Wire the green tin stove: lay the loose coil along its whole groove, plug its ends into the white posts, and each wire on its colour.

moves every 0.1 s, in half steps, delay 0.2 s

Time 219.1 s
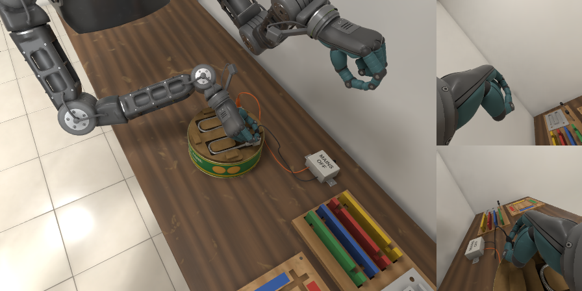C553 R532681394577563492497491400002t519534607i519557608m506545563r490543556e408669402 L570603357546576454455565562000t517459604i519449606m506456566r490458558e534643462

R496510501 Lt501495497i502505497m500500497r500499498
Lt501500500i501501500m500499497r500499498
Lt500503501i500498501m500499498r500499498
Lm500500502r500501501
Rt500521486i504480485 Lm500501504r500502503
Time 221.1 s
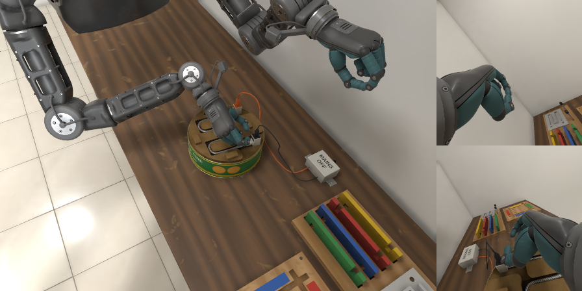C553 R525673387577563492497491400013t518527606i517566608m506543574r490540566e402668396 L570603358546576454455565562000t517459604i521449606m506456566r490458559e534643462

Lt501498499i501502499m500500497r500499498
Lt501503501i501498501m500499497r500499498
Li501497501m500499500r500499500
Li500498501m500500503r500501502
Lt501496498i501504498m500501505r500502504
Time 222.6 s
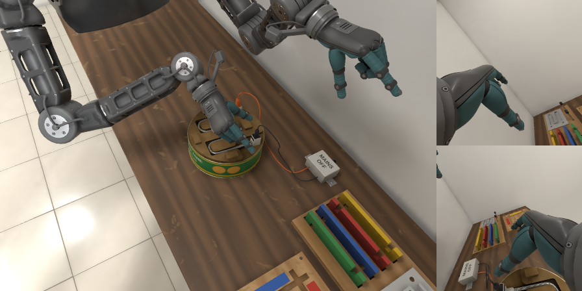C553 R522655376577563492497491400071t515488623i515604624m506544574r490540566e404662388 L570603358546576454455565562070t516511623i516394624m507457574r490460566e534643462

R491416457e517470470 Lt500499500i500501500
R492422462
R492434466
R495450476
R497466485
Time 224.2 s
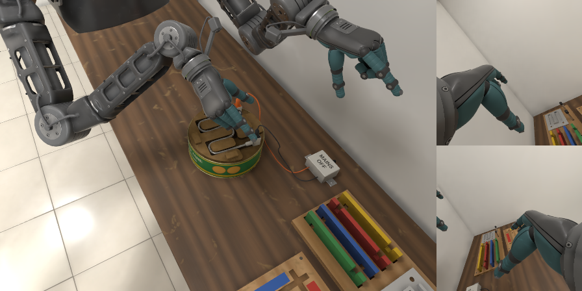C553 R519628363577563492497491400071t515488623i515604624m506544574r490540566e409654380 L570603358546576454455565562071t515512623i516394623m507457574r490460566e534643462

done
